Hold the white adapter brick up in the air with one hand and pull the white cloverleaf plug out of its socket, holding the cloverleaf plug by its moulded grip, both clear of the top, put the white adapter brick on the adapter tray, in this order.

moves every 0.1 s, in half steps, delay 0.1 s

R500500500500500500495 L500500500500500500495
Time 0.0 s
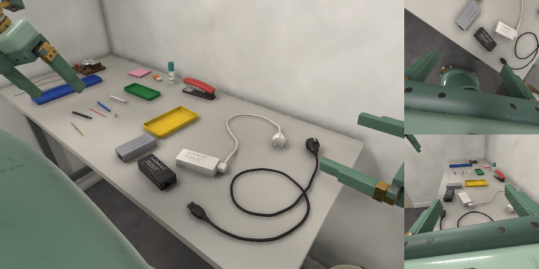C536 R553561328434509574572479566110e581581220 L429555361534590526592475469110e343525331

R495502504501500498500 L500506500502504499500
R487508512502498493486 L501516498503512497493
R475516522505496488500 L504526499507518494500
R469522529506496484489 L507536502509524493496
R466524534505496482500 L513542501510530491500
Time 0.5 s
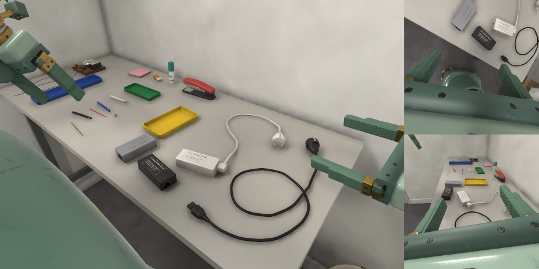C536 R549564332433512573569473567083e582582223 L430559361539588525587473459097e343537334

R464526535507496481489 L515544500510532491496
R462526535507496481500 L517544501510532491500
R462526535507496481489 L521542500510532491496
R462528535507496481500 L523540502510530491500
R462528535507496479489 L528538505512530490496
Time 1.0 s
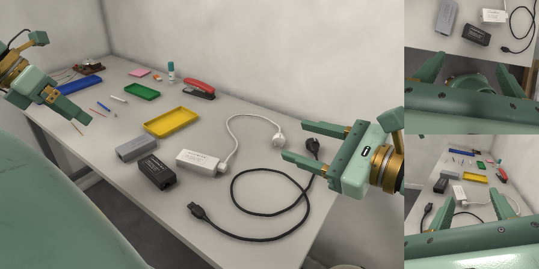C536 R539571343433519571559457568061e581584234 L435572361554582518567471432089e348566334

R462528535507496479500 L533538505512532490500e513542488
R463528537507496481500 L535538507510532491496e517536495
R463528537507494481500 L538536508510532491500
R463526537507494479500 L542534509510532491497
R465526537507496479500 L546532510510532491500
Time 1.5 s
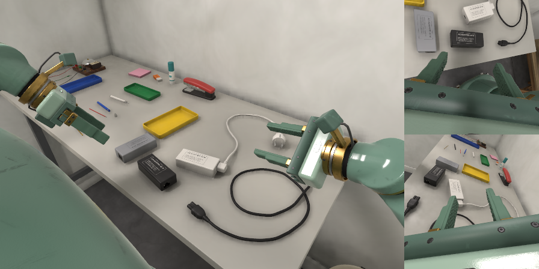C536 R528579353433527569546442567050e578587246 L444583364565576508540475412078e351577332

R465528537509496479500 L549532511510532491500
R466526534507496481500 L553530512511532489500
R471520529506498484500 L558528513511532489500
R477516521505498488500 L560526514510532491500e554530531
R483512515504498491500 L565526517510532491500
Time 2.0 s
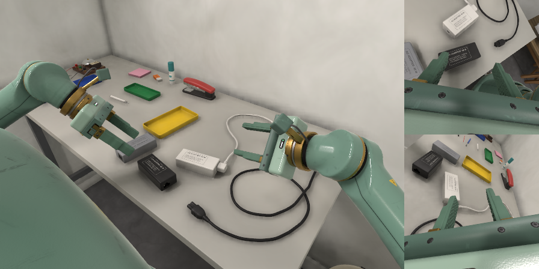C536 R519586363436534569533431564050e575587258 L459592367572569493509481402078e360583338

R492508508 L567526519512532490500
R497500503 L570524520512532490500
L574522521510532491500
L577522522510532491500
R499500498 L572518521510528491500
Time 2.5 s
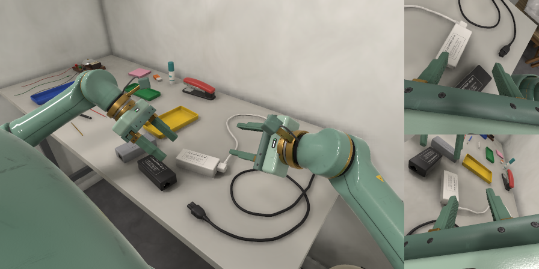C536 R517588365437535569530429564050e573588260 L479600372573564476476491403078e379588347

L566514519508524492500
L552510515507518494500
L539508512505512496500
L523502508503508497500
hold
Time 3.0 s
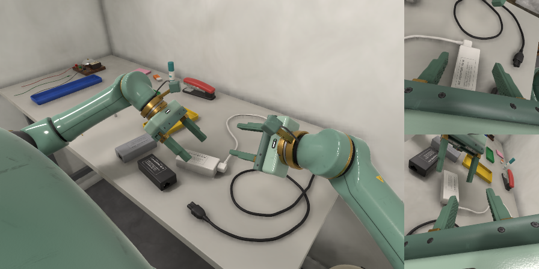C536 R517588365437535569530429564050e573588260 L494604376571562466458499409078e396588354

hold
hold
hold
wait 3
L503512497
L509526495502498499500
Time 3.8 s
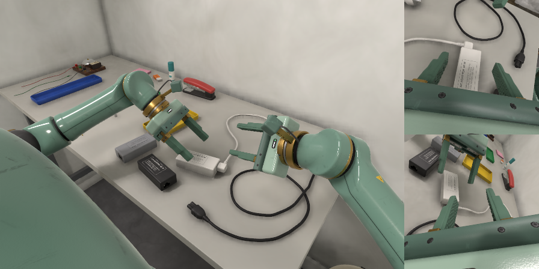C536 R517588365437535569530429564050e573588260 L494604377571561466457500410078e398587355

L518536491e515522486
L526540489500498500500e520524484
L528536488e522520488
L525528487e520514490
L520516490
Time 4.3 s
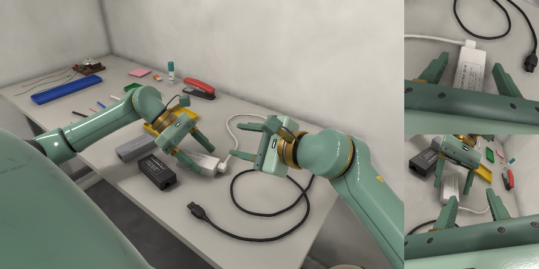C536 R517588365437535569530429564050e574588260 L500614374572561467458500409078e402592351

L512510492
hold
L501500498
L500498500502500499460
L500498500502500499460
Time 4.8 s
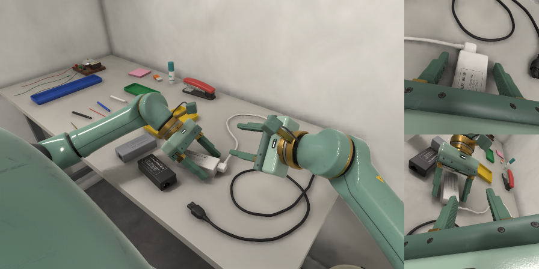C536 R517588365437535569530429564050e573588260 L503617373572562467459500409078e404593350

L499498498500500500460
L499500498500498500460
L499496498500500500490
L500484500500500500490
L498466501498500501490
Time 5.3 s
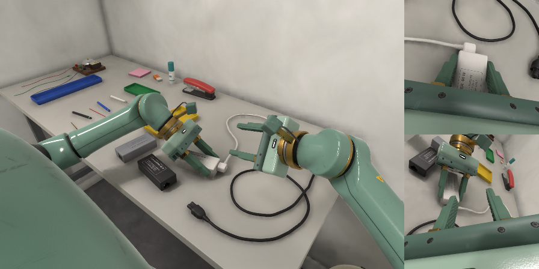C536 R517588365437535569530429564050e573588260 L503617373572562468459501409048e404594350

L496450501491500505500
L496440501484500509500
L495448504476500511500
L495458504471500514500
L495466504469500515500
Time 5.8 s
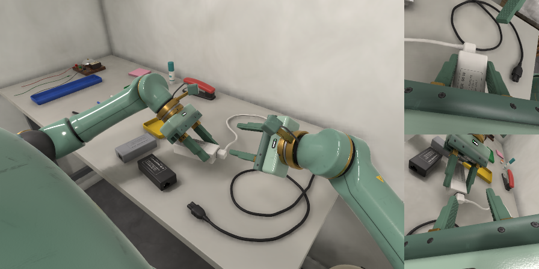C536 R517588365437535569530429564050e573588260 L502604373569561461459487410048e406587356

L495472504469500515500
L493476506467500515500
L493478506467500515500
L495480504469500515500
L495480504469500515500
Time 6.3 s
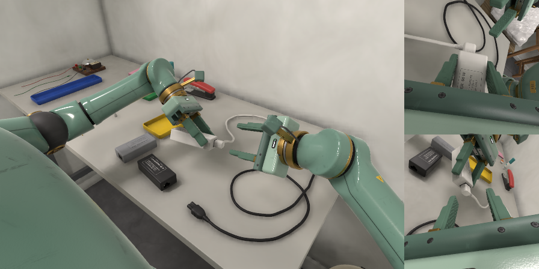C536 R517588365437535569530429564050e573588260 L501597375560555442464454419048e413579361

L495482505473500514500
L497484505476500511500
L496488501482500509500
L496492501488500508500
hold
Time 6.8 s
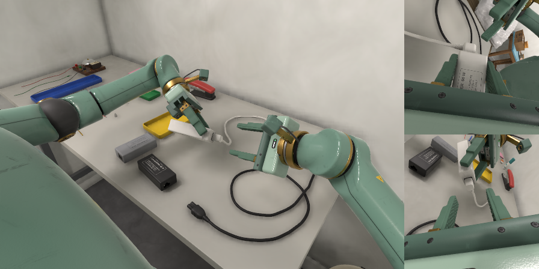C536 R517588365437535569530429564050e573588260 L500593376555545429470432433048e420573363

hold
hold
hold
R490504509500500500492
R478510519501498502500
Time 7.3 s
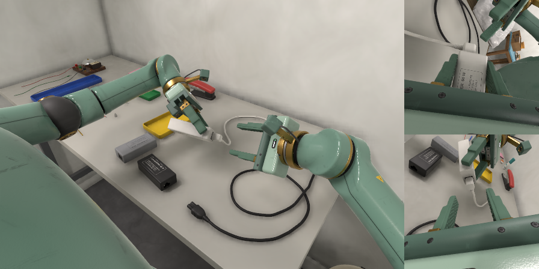C536 R517588365437535569530429564048e573588260 L500592376554544428471430435048e420572363

R468516528
R463518533
R467518532501500502500 L499496498
R474514526
R481508516
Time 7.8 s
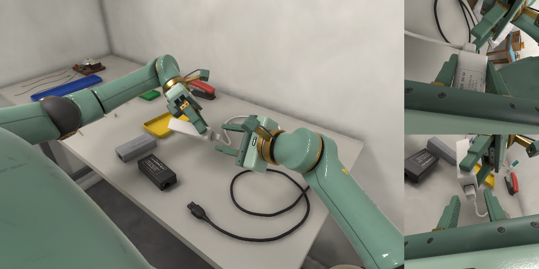C536 R509593374435534568531430564042e567590268 L500592376554544428471430435048e420572363

R490504509
R495500504
hold
hold
R499498498500500500460
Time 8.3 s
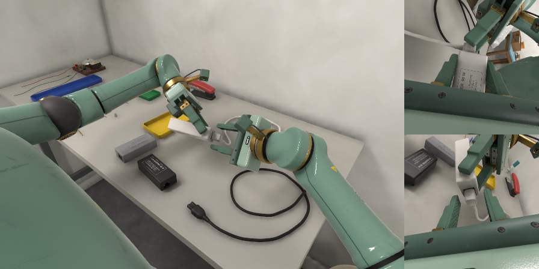C536 R507594376435534568531430564042e565591271 L500592376554544428471430435048e420572363

R499500498500500500460
R499500498500500500478
hold
R502498499
R505498496
R509498495
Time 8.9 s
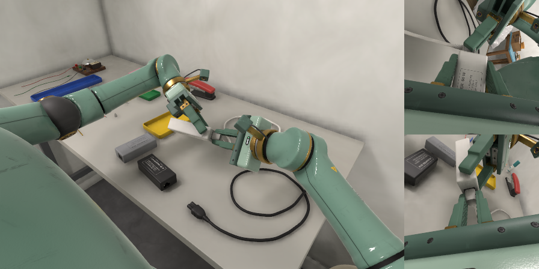C536 R507594375435534568531430564016e565591271 L500592376554544428471430435048e420572363

R517498493
R524498489
R532500487
R537500485
R537498485
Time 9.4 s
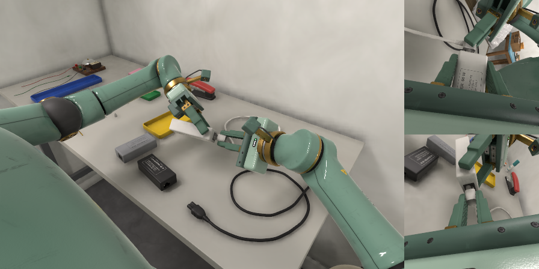C536 R511594373435534568530430564016e567591269 L500592376554544428471430435048e421572363

R525498487
R518500491
R512500492
R507498494
R503498497
